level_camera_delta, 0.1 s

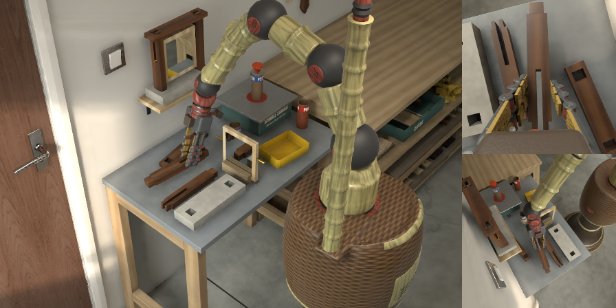R -153 1398 1701, -26 95 -19, -58 0 81, 39. Camera 1485, 0 63 78, 100 0 0

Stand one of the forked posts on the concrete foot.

R503480488506526489461
